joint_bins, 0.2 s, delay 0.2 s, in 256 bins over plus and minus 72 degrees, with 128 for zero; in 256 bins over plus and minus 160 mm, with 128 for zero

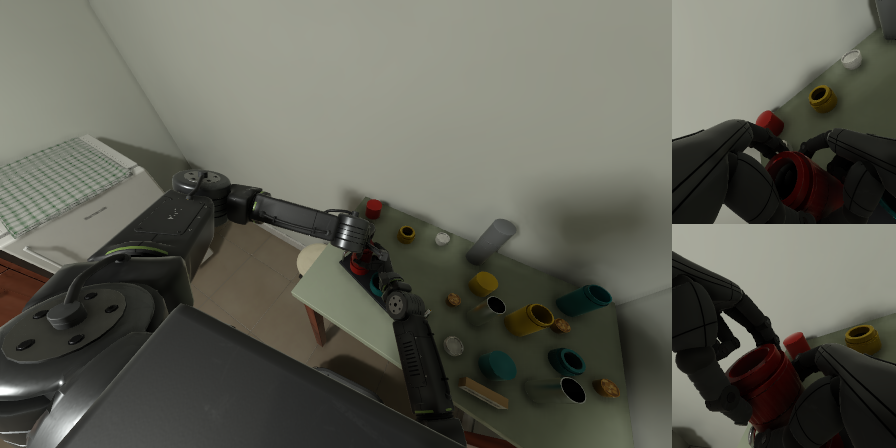R joints -1 -2 -28 91 34 -20 40, 478 94 90, 19 92 -35, 98 -20 0, 51, tips 13 8 104, 19 70 105, 6 71 105, -9 36 47, -18 35 42. L joints 67 40 -96 116 27 -75 86, 479 93 132, 0 0 -100, -100 4 0, 59, tips 13 -3 104, 20 -75 105, 5 -75 105, -9 -34 56, -18 -33 50. Torso joints 875. Base. Head 23 52. Camera 123 30 678, 57 24 -78, 39 -92 0

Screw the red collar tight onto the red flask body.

128 128 128 128 128 128 128 113 128 128 128 128 128 128 128 128 128 128 128 128 128 128 128 128 128 128 128 128 128 128 127 128 124 128 128 127 128 128 127 128 128 128 128 128 128 127 128 128 128 128 128 128
